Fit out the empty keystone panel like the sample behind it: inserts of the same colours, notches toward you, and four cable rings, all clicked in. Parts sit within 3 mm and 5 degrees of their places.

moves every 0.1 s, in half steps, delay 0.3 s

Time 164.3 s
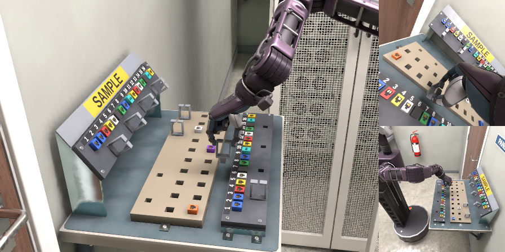C528 R521623456499600500402499520018t513518604i513559605m506538553r492535548l482535543e574551507

R526524497
R508520498
R501510498
hold
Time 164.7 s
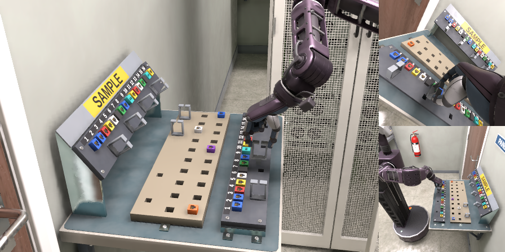C528 R539625456499600500402499520018t513518604i513559605m506538553r491536547l482535543e577551511

hold
hold
R499502498501502496500
R498504499500502494500
R498506499501502496500
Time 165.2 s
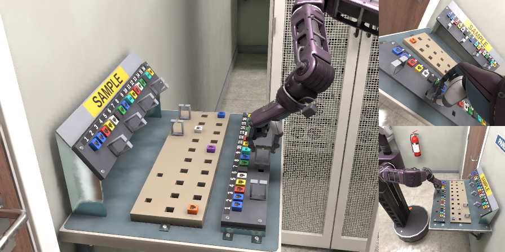C528 R540627456500600500402500520018t513518604i513559605m506538553r491536547l482535543e577553511

R499510498
R501510498
R501510498
R502512499
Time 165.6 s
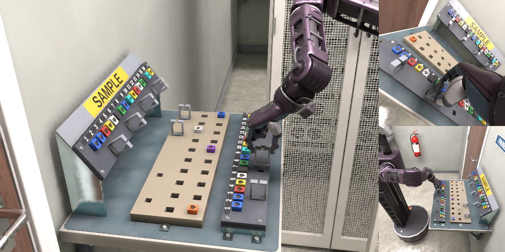C528 R539628456503600500402503521018t513518604i513559605m506538553r491536547l482535543e576553511

R502512499
R501508498
hold
hold
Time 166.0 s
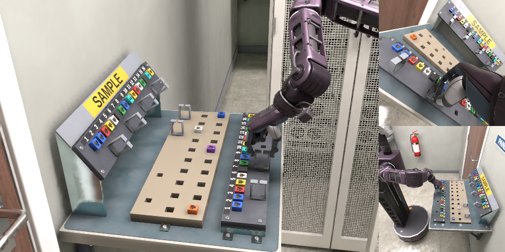C528 R539631456503600501402503521018t513518604i513560605m506538553r491536547l482535543e575555510

Rt502512497i501488497
R501500498t501506499i500494499
R501502498t500499500i500501500
Rt499497500i500502500
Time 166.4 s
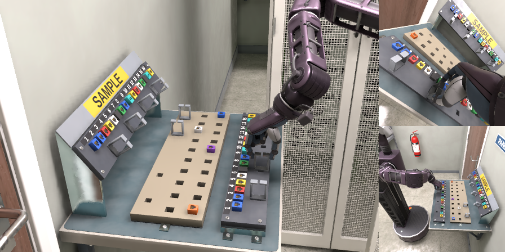C528 R539632456503600500402503521018t513518604i513560605m506538553r491536547l482535543e575556510

R501498498t500496500i501504500
R501488498499498504500t500493500i501507500m500499503r500500501l500499502
R499478498500498506500t500495500i500506500m500499506r500499503l500499503
R494476502499498504500m500498506r500497504l501498505
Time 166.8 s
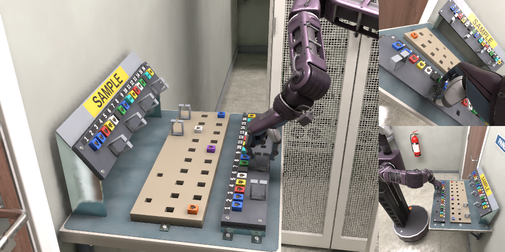C528 R539632456503600500402503521021t513516604i513562605m506538553r491536547l482535543e575557510

R484480503i499501500m500499506r500499505l500499503
R472490504l500500503e501488498
R466498506m500500503r500499503l500500501
R473510506r500499502l500500501
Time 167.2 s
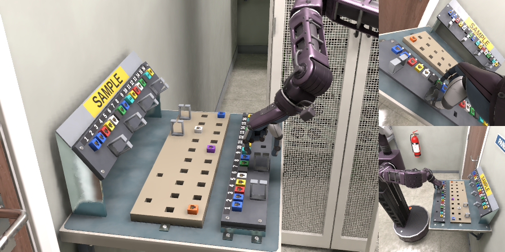C528 R539629456500600500402500520029t513511604i513568605m506537558r492535549l482534546e576555511

R486520502r500500502l500500501
R496522499
R500528500t499503501
R500528500t500504501r500500501
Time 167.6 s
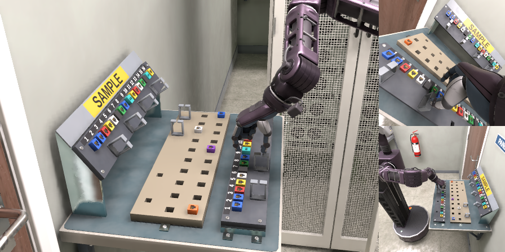C528 R533628458501600500402501520029t513510604i512568605m506536562r492533554l482534548e576554511

Rt501504501
R501528502t501504501
Rt502505501l501499501
R501524502
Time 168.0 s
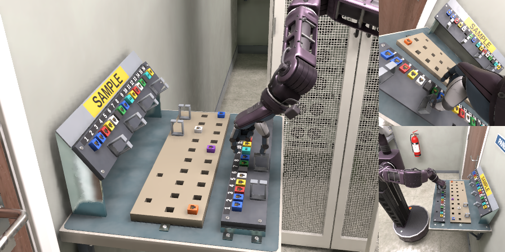C528 R532629458501600499402501519031t511509604i512568605m506536562r492534555l481534549e576555511

R501512502t502506501
R499496502t502502501
R492490509t501505500i501495500r500500499
R485486515t500509499i501490499m500500498r500500498l500500498
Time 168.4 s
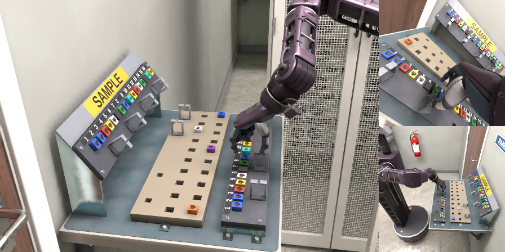C528 R532629458502600499402502519030t512509604i512568605m506536562r492534556l482533550e576555511

R475488528t500512498i501486498m500500497r500500497e513490511
R460492543t500498500i500502500m500500501r500500501l500500501e517492514
R446498559e518500518
R437500570r500500502
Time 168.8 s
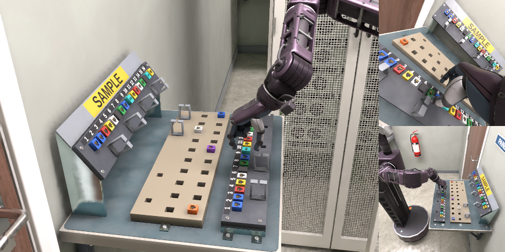C528 R530627461501600500402501520020t513516604i513561605m506536561r492534554l482533549e577554512

R432498574e514518521
R432498574e509528518
R434500573i500501500
R434500573
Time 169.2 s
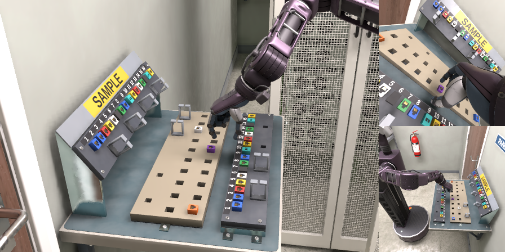C528 R518627474501600500402501520025t513513605i513565605m506536562r492533556l482533550e581554516

R434498573
R435498571
R444498560
R455500546
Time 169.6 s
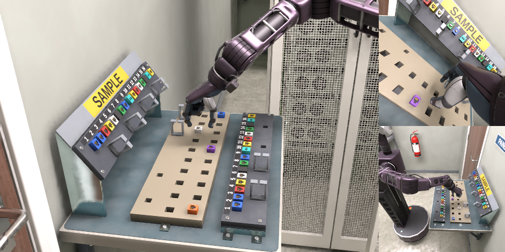C528 R503627490501600499402501520026t513512605i513566605m506536563r492533556l482533550e581558518

R470504532
R483506520
R494504508
hold
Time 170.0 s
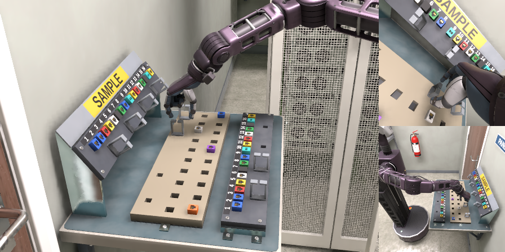C528 R492627502501600499402501520026t513512605i513566605m506536563r492533556l482533550e578563515

hold
hold
hold
R499516496
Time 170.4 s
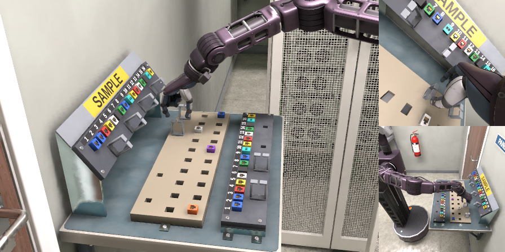C528 R490628504500600500402500520026t513512605i513566605m506536563r492533556l482533550e576565514

R499530496e489510491
R501528498e494506493
R501514498e498508499
hold
hold
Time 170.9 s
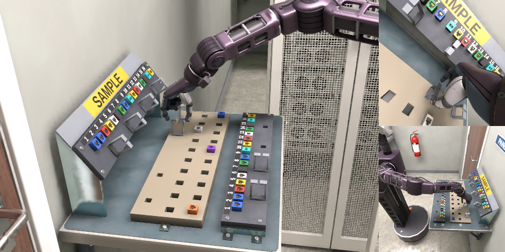C528 R490632504501600500402501519026t513512605i513566605m506536563r492533556l482533550e575566513

hold
Rt500505500i500495500
hold
Rt500505500i500495500
Rt500505500i500495500
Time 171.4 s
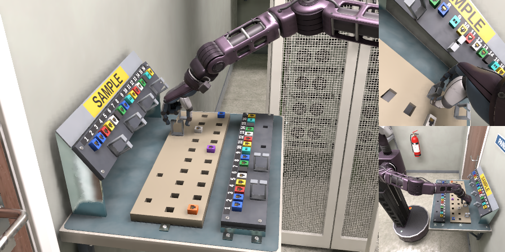C528 R490634504500600500402500520026t513512605i513566605m506536563r492533556l482533550e575567513

Ri500499500
Ri500496499l500500499
Rt500507498i501492498m500500498r500500498l500500498
Rt500511497i501487497m500500497
R501494498r500500497l501500498
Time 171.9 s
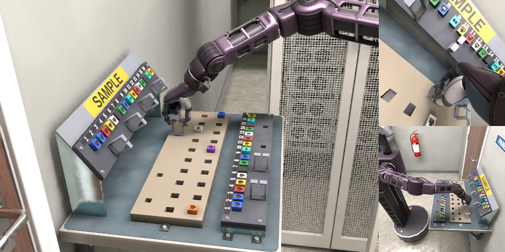C528 R490633504500600500402500520019t513517605i513561606m506536563r492533556l482533550e575567513

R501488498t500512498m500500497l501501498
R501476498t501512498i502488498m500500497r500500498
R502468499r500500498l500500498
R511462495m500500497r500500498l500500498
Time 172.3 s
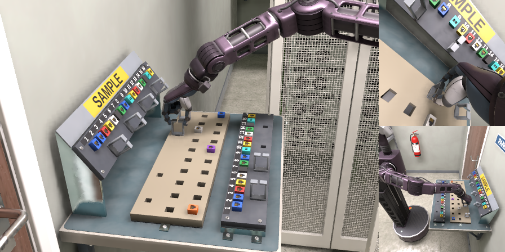C528 R490633504500600500402500520017t513518604i512560605m506536560r492533554l482533548e575567513

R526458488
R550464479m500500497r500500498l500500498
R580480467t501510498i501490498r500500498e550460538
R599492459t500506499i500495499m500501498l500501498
